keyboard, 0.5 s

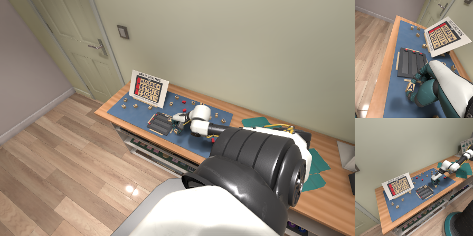R -5 663 426, -15 98 -13, -66 0 75, 9, tips 15 29 124, 16 61 125, 6 43 69, -10 40 61, -21 40 55. Base. Head -47 52. Camera 726, 0 79 61, 100 0 0

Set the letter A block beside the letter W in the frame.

> a36 r1 w67 e41 x9 middle 0 0 -4 ring 0 1 -4 little 0 1 -3
